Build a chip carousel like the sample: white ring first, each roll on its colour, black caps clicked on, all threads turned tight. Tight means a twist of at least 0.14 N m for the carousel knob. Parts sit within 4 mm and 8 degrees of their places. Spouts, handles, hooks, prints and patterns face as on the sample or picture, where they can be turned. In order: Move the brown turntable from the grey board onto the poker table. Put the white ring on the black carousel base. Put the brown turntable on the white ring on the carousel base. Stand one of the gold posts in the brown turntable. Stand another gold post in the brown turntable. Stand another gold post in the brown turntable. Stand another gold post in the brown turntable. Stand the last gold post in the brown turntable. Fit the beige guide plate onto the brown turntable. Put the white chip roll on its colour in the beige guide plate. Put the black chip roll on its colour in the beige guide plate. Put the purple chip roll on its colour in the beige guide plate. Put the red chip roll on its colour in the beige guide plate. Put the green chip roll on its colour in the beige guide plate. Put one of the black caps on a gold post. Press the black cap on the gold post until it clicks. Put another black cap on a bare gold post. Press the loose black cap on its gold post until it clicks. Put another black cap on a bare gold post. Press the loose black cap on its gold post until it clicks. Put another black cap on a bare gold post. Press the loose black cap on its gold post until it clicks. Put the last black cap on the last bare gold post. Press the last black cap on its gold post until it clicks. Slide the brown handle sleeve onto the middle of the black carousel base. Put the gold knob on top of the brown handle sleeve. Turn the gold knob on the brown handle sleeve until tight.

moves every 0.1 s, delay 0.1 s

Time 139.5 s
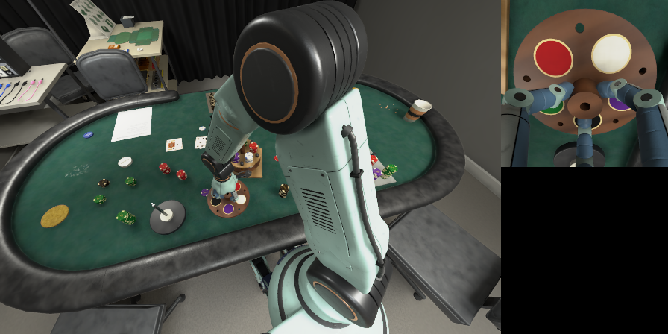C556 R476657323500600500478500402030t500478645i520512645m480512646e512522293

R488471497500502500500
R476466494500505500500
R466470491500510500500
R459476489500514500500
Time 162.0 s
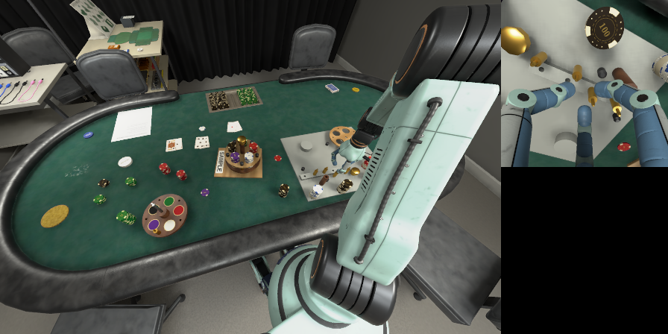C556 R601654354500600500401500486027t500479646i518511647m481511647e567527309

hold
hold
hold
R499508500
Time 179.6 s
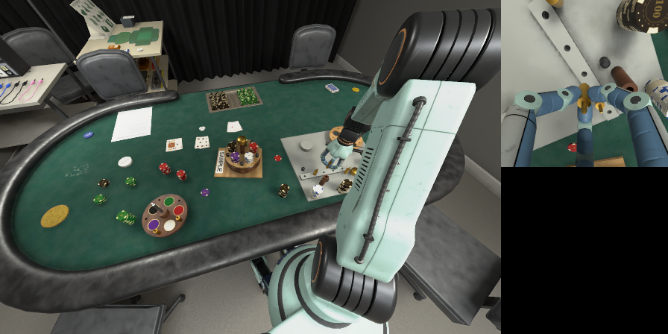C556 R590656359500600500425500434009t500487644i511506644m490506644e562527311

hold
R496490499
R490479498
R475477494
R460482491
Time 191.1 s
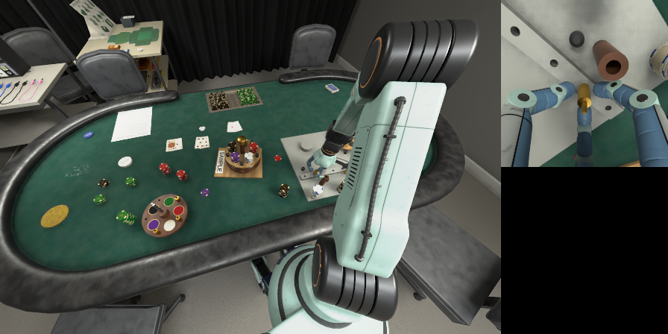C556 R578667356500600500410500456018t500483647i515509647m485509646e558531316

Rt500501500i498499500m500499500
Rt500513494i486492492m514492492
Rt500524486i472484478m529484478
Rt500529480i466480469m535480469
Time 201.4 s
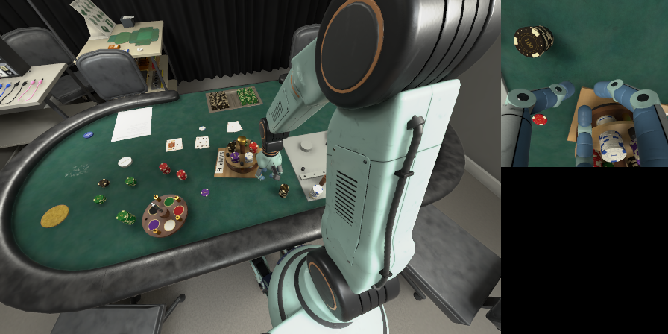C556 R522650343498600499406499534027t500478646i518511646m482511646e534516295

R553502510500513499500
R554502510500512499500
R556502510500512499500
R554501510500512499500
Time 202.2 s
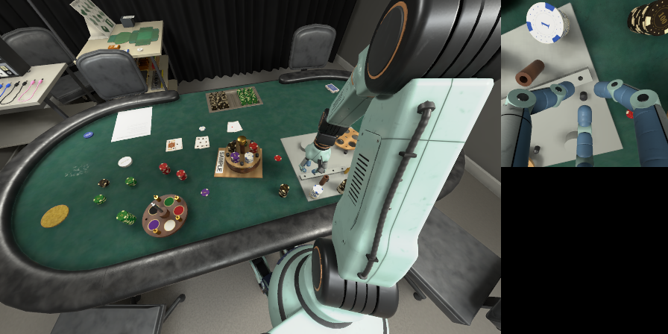C556 R567651350499600499423500564027t500478646i518511646m482511646e549519301

R554502510500512499500
R555502510501512499500
R555502510501512499500
R553502510500512499500
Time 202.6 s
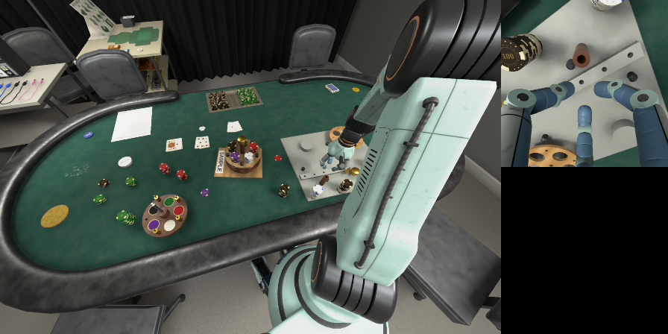C556 R593652355499600500438499578027t500478646i518511646m482511646e562524307

R552502509500512499500
R545503508500510499500
R538504507500508499500
R526505505
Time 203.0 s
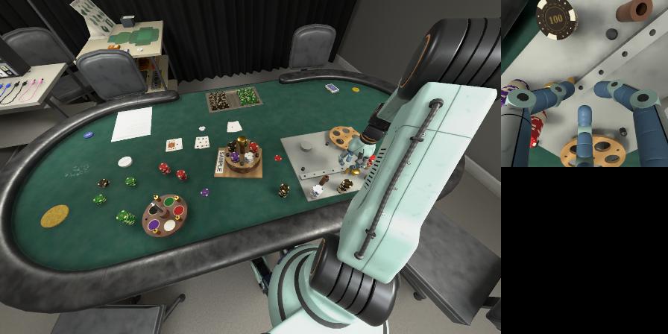C556 R613653358499600500451500587027t500478646i518511646m482511646e573530311

R517505503
R508503501
hold
hold
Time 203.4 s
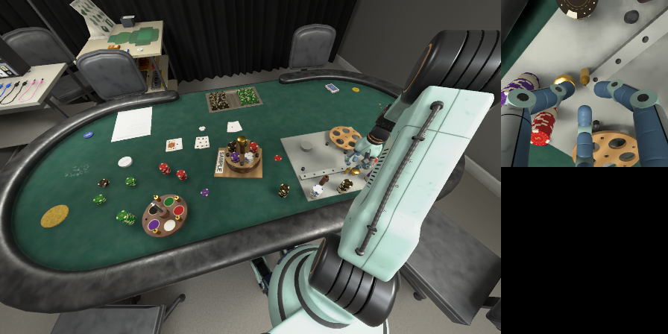C556 R617654359500600500451500587027t500478646i518511646m482511646e576532312

hold
hold
R500508500
R500515500
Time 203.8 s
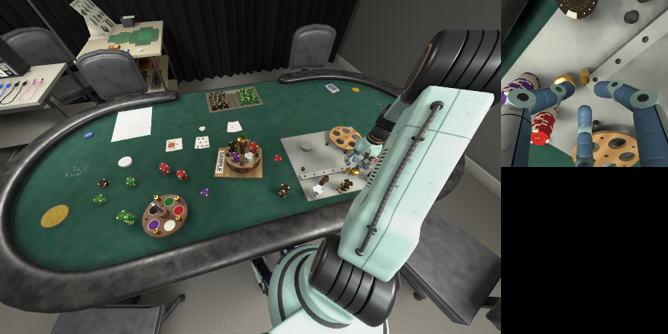C556 R617655359500600500451500587027t500478646i518511646m482511646e577533312

R500518500
R499517500
R500516500
R500516500
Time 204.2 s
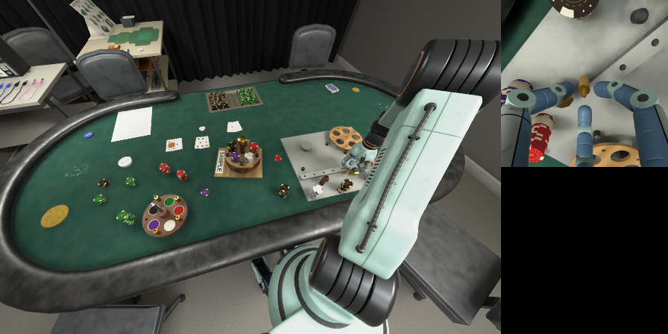C556 R617663359500600500451500587027t500478646i518511646m482511646e578537315

R500514500
R500511500
R500506500
R500502500
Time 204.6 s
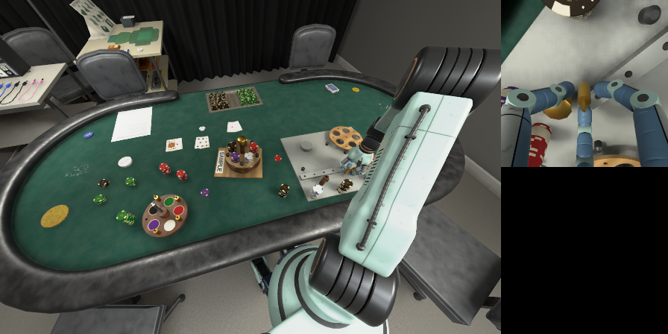C556 R617668359500600500451500587027t500478646i518511646m482511646e580540317

hold
Rt500510500i491495500m508495500
Rt500508497i491495496m509494496
Rt500503500i497498500m503498500
Rt500502501i499499501m501499501
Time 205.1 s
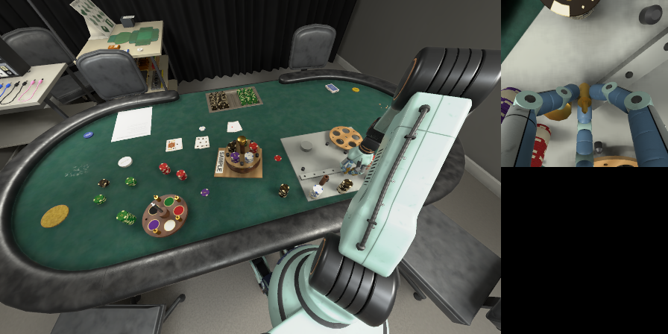C556 R617668359500600500451500587013t500485645i512507645m487507645e580540317

Rt500511495i487493493m513493493
Rt500523486i472484479m527484479
Rt500529479i465480468m535480468
Rt500527481m533481470
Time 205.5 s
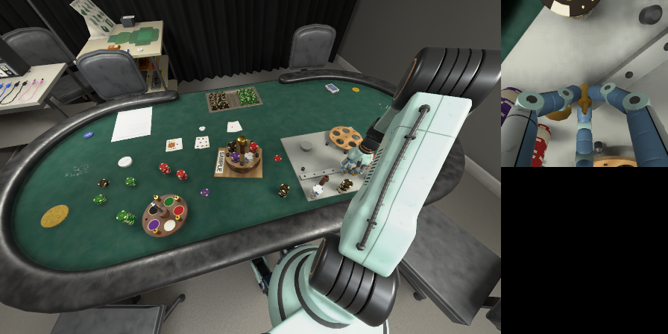C556 R617668359500600500451500587009t500488645i511506645m489506645e580540317

R500496500
R500491500t500526482
R500484500
R500479500
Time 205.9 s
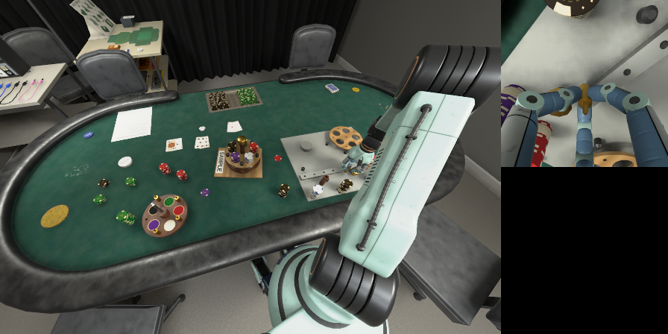C556 R617664359500600500451500587009t500488644i511507645m489506645e579537316

R500478500
R500483500
R500489500
hold
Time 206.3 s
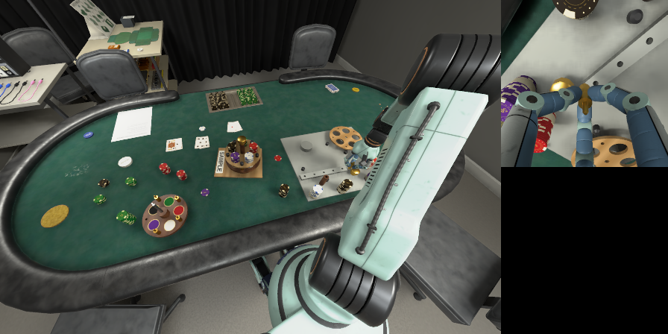C556 R617657359500600500451500587009t500488644i511507645m489506645e577533313

R500499500
hold
hold
R497489499
R491478498
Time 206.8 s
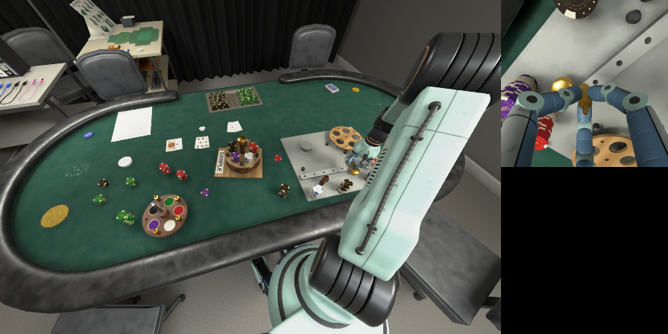C556 R617655358500600500451500587009t500488644i511507645m489506645e576532312

R477474494
R462477490
R453483488
R448489486
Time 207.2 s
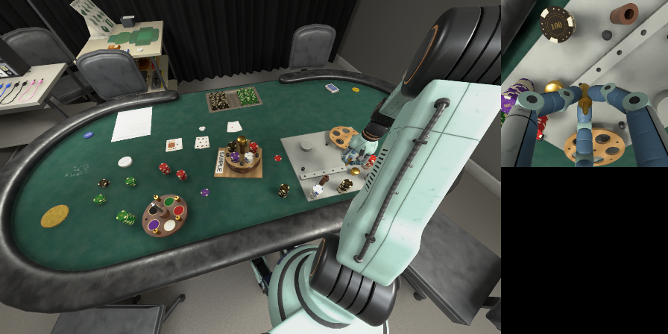C556 R602645355500600500451500587009t500488644i511507645m489506645e565523305

R447493486
R449495486
R449496487
R447495486
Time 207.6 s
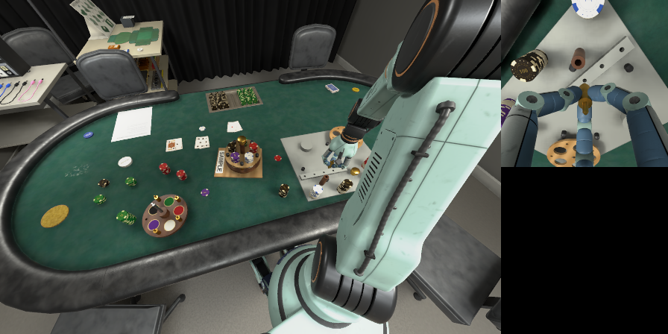C556 R580643349501600500451500587009t500488644i511507645m489506645e553517297

R447495486500501501500
R447495486
R447495486
R447494487
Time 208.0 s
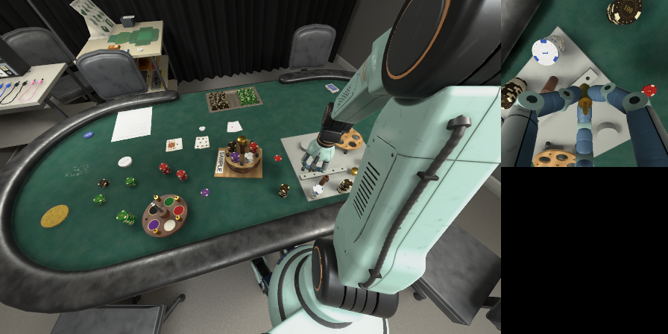C556 R557641343500600500452500588009t500488644i511507645m489506645e544512288

R447494487
R448495486
R447495486
R447495487
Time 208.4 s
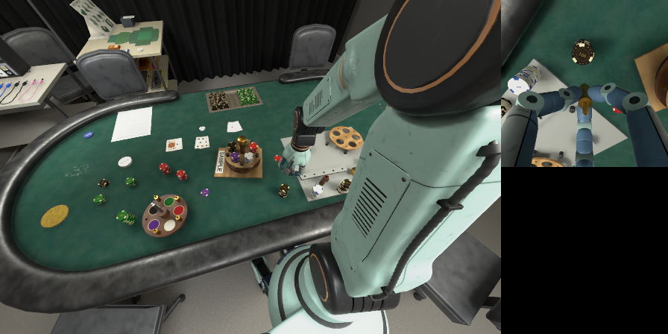C556 R534638337500600501452500588009t500488644i511507645m489506645e539510281

R446495486
R447495486
R447495487t500526483i466480468m534482470
R447495487
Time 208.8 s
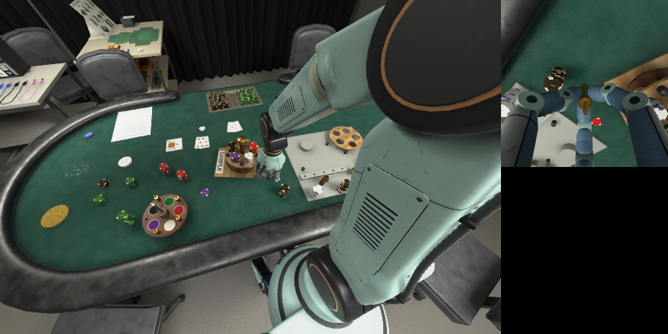C556 R514637332500600501452500588009t500488644i511507645m489506645e536509279

R446495487
R447495487
R447496486
R446496486500500502500
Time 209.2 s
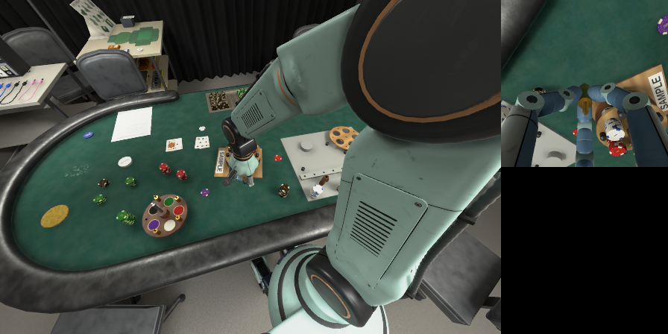C556 R489634325500600500452500588009t500488645i511506645m489506645e529511279

R447495487
R446495487
R446495486
R446496486
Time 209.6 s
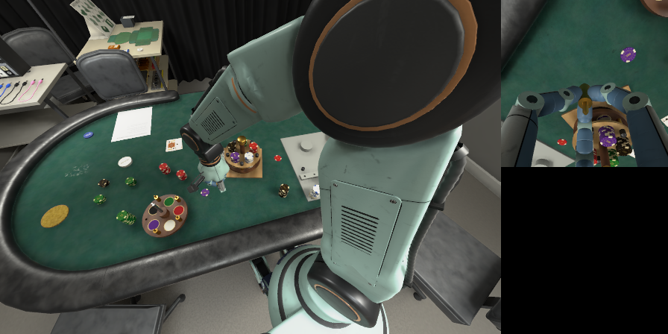C556 R466632319499600501452499588009t500488645i511506645m489506645e521514281

R446496486
R447496487500501501500
R448495487
R447495486
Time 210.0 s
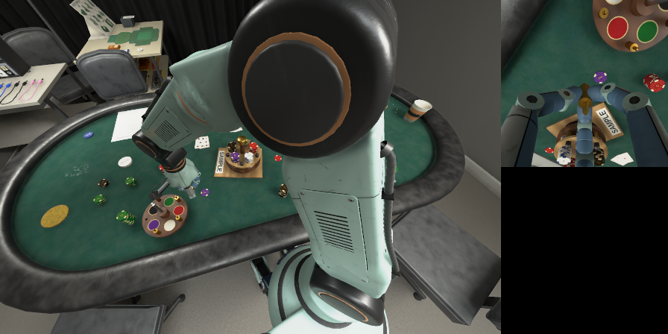C556 R443630314499600501453499588009t500488645i511506645m489506645e508519283

R447496486
R447496486
R447495486
R449496486
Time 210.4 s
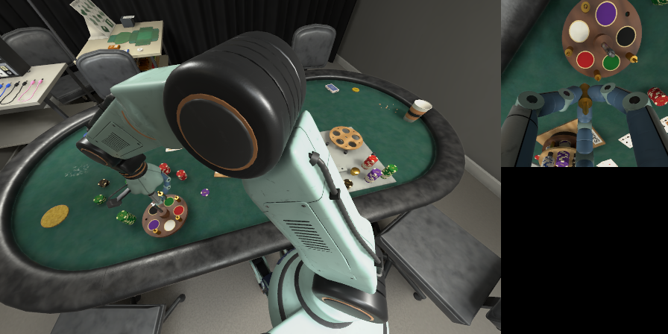C556 R420628308499600501453499588009t500488645i511506645m489506645e494528282

R449498486
R453502487
R461509489
R470516492
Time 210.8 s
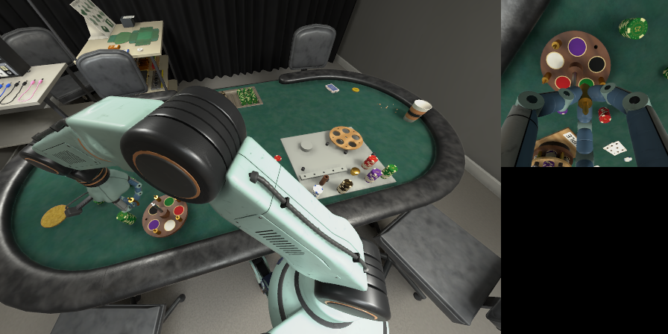C556 R400629302499600500453499588009t500488645i511506645m489506645e480540281

R482523496
R492529498
R497533499
R500532500
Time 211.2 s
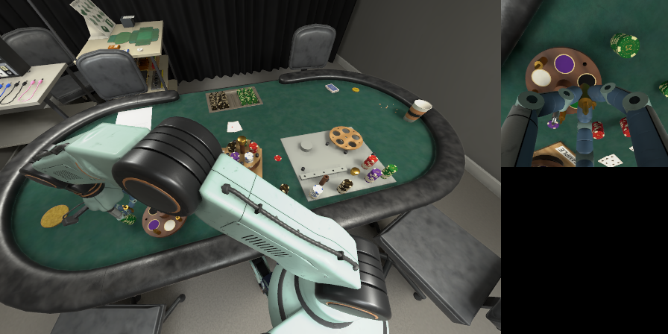C556 R394641301499600500453499588009t500488645i511506645m489507645e474548281

R501532500
R501531500
R500524500
R500517500
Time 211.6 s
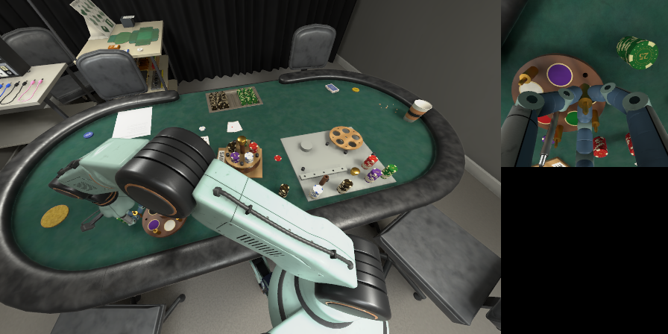C556 R395652301498600500453499588009t500488645i511506645m489506645e472552282

R501509500
R500502501
hold
hold
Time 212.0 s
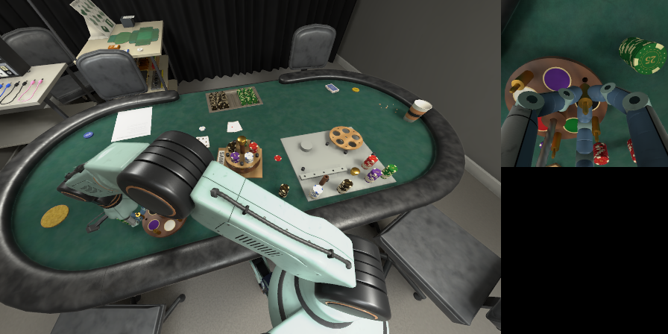C556 R394656301498600500453499588009t500488645i511506645m489506645e470554282

R500506500
R500512500500500501500
R500513500
R500509500
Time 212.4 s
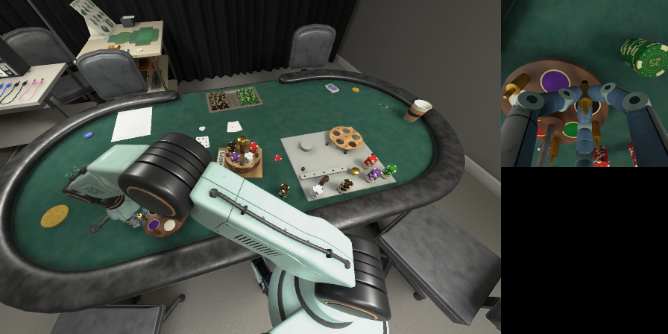C556 R394660301497600500453498588009t500488645i511506645m489507645e470556283

R500508500
R500508500
R500510500t500525484i466479467m533482471
R500511500
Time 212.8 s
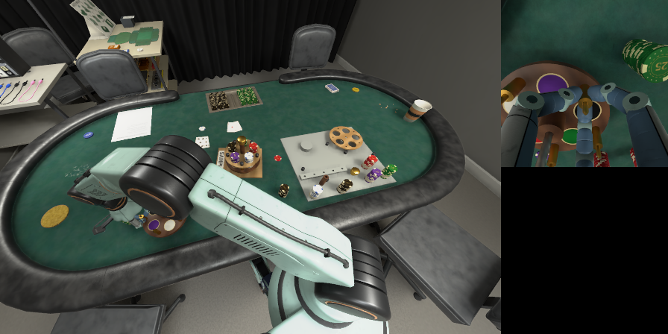C556 R394662301497600501453498588009t500488645i511506645m489506645e469557283

R500512500
R500511500
hold
Rt500527482i466481470m532481471
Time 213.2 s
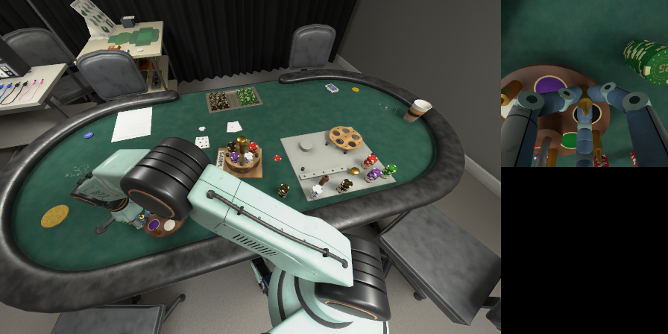C556 R394663302497600501453498588008t500488644i511506645m490506644e468558283

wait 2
R501505499
R501500499t500521487i473484479m526485480
R500500500t500507497i490494495m510494495
Rt500499500i501500500m499500500
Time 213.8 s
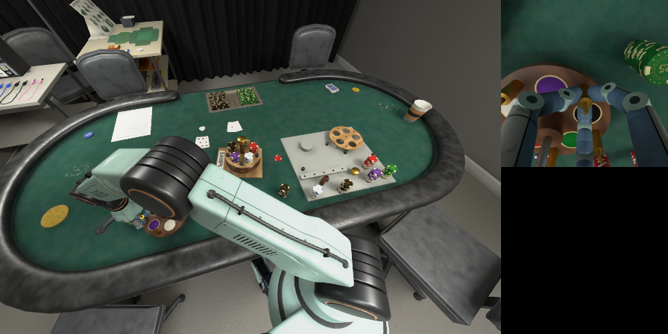C556 R394663301497600500453498588009t500488645i511506645m489506644e469557283

Rt500497500i502501500m498501500
Rt500496499i503502499m497502499
hold
Rt500498500m498501500
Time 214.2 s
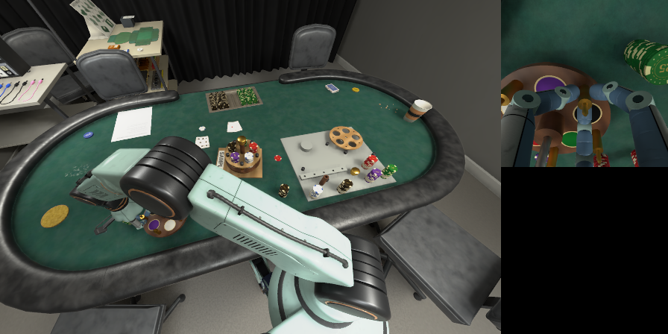C556 R394663301497600500453498588016t500484645i514508645m486508644e469558283

Rt500498501i502501501m498501501
R500498500t500497501i503502501m497502501
R500488500t500496501m497502501
R501476501t500492501i507504501m492504501
R509466504t500485501i513507501m487507501
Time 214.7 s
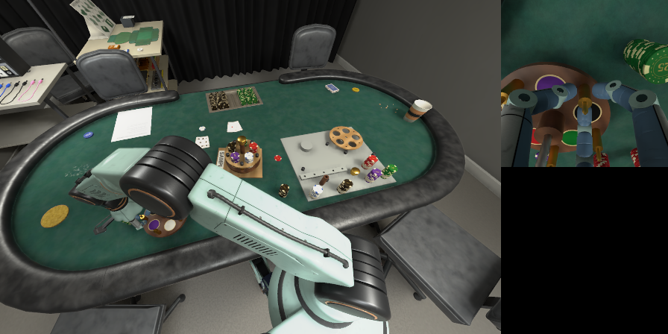C556 R395660301497600500453498588024t500480646i517510646m483510645e470555283

R520464508499501500500
R534473515499503500500
R545486519500504499500i503502500
R550496521500505499500
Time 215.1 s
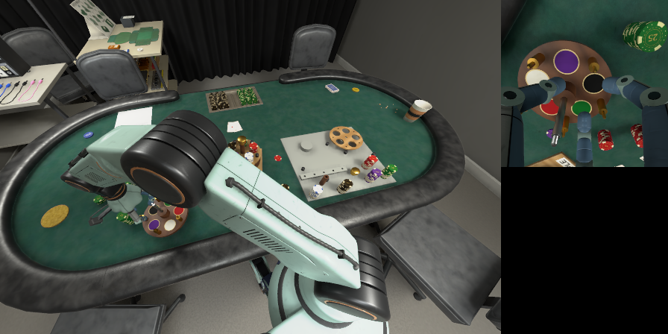C556 R405648306497600500455499589051t500466646i529516647m471516646e481541285

R552499522500505499500
R550501522500505499500
R551501522500505499500
R551501521499506499500
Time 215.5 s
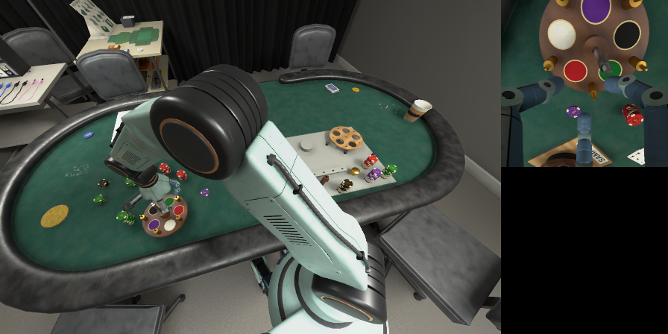C556 R427647315497600500462499593052t500466646i529517647m471517646e494531289

R551501522500506499500
R550501522500505499500
R550501521500505499500
R552501522500505499500
